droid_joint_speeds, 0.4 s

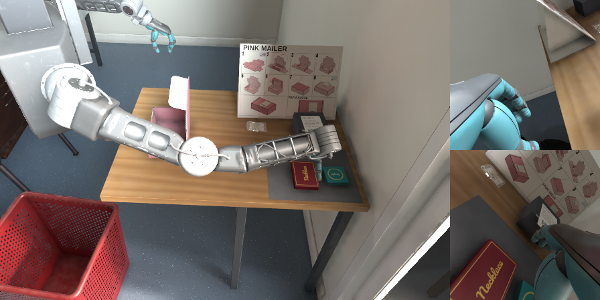R joints 58 40 -32 41 81 -71 -82, 693 -469 80, 21 -12 -97, 50 87 0, 96, tips 15 -31 111, 21 125 112, 4 126 113, -12 126 109. L joints 29 85 -29 133 67 -63 37, 449 305 188, -1 0 -100, -98 22 1, 36, tips 15 -22 124, 21 -72 126, 4 -72 125, -13 -72 122. Torso joints 295. Base. Camera 53 -979 861, 35 62 -70, 88 -47 2

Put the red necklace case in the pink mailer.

[-0.24, 0.06, 0.04, 0.23, 0.03, 0.10, 0.07, 0.00, 0.000, 0.000, 0.000, 0.000, 0.000, 0.000, 0.000, 0.000, 0.000, 0.000, 0.000, 0.000, 0.00, 0.00, 0.00, 0.00, 0.00, 0.00, 0.00, 0.63, 0.000, 0.000, 0.000, 0.000, 0.000, 0.000, 0.000, 0.000, 0.000, 0.000, 0.000, 0.000, 0.000, 0.000, 0.000, 0.000]
